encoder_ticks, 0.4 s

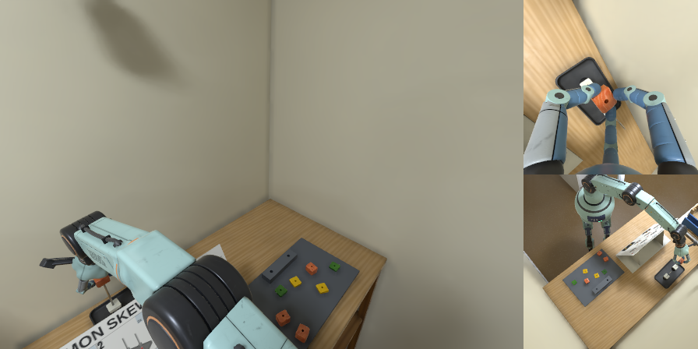R joints -42 58 44 -7 44 66, 606 537 181, 40 31 -86, 87 -41 25, 26, tips 0 -25 146, 11 6 142, -22 13 146. Torso joints 317. Base. Camera 58 191 738, 87 -19 -47, -21 -98 0
1568,2707,2551,1973,2554,2804,26,0,-25,146,11,6,142,-22,13,146,317,0,0,2048

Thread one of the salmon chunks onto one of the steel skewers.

1572,2749,2578,1967,2489,2805,11,0,-17,143,11,6,142,-15,2,142,317,0,0,2048
